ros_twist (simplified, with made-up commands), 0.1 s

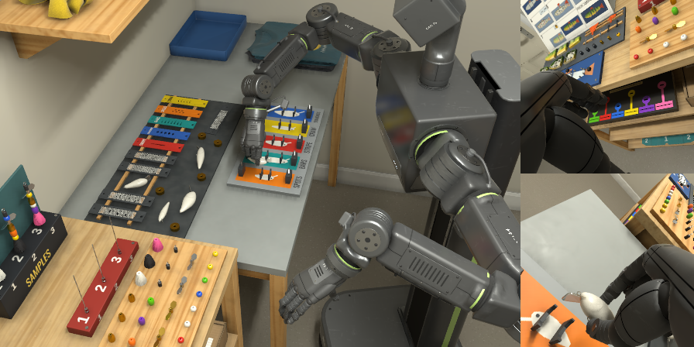R 415 -218 910, -1 0 -100, 26 97 -1, 8, tips 12 26 104, 13 54 105, 5 38 52, -9 35 47, -18 35 43. L 381 389 1073, 0 0 -100, -99 -17 0, 81, tips 13 10 103, 18 -89 104, 3 -90 105, -11 -90 102, -24 -88 86. Base. Camera 519 1006 1963, -7 -74 -67, -99 11 -2

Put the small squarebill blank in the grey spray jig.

right_twist: {linear: {x: -0.014, y: -0.007, z: -0.062}, angular: {x: -0.07, y: -0.03, z: 0.08}}
right_gripper: {position: 0.000}
right_thumb: {thumb_x: 0.000, thumb_y: 0.000, thumb_z: 0.000}
right_index: {index_x: 0.000, index_y: 0.000, index_z: 0.000}
right_middle: {middle_x: 0.000, middle_y: 0.000, middle_z: 0.000}
right_ring: {ring_x: 0.000, ring_y: 0.000, ring_z: 0.000}
right_little: {little_x: 0.000, little_y: 0.000, little_z: 0.000}
left_twist: {linear: {x: 0.000, y: 0.000, z: 0.000}, angular: {x: 0.00, y: 0.00, z: 0.00}}
left_gripper: {position: 0.081}
left_thumb: {thumb_x: 0.000, thumb_y: 0.000, thumb_z: 0.000}
left_index: {index_x: 0.000, index_y: 0.000, index_z: 0.000}
left_middle: {middle_x: 0.000, middle_y: 0.000, middle_z: 0.000}
left_ring: {ring_x: 0.000, ring_y: 0.000, ring_z: 0.000}
left_little: {little_x: 0.000, little_y: 0.000, little_z: 0.000}
cmd_vel: {linear: {x: 0.000, y: 0.000}, angular: {z: 0.00}}
